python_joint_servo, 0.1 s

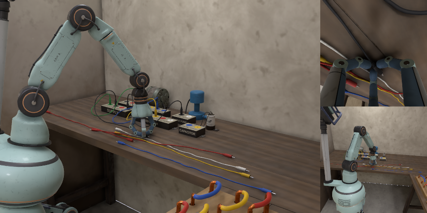R joints 29 18 117 0 33 43, 344 -230 0, -3 -10 -99, 32 -94 9, 15, tips 0 -14 132, 14 8 132, -14 7 133. Torso joints 134. Base. Camera -760 -1315 560, 72 64 -26, 66 -75 -1
arm.servo_j([0.506, 0.311, 2.044, -0.008, 0.583, 0.756])
arm.gripper.move(0.015)
arm.move_thumb(0.000, -0.014, 0.132)
arm.move_index(0.014, 0.008, 0.132)
arm.move_middle(-0.014, 0.007, 0.133)
torso.move(0.134)
base.move(0.000, 0.000, 0.000)

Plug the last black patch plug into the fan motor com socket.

arm.servo_j([0.506, 0.314, 2.045, -0.012, 0.579, 0.759])
arm.gripper.move(0.000)
arm.move_thumb(0.000, -0.009, 0.128)
arm.move_index(0.003, 0.002, 0.125)
arm.move_middle(-0.002, 0.001, 0.125)
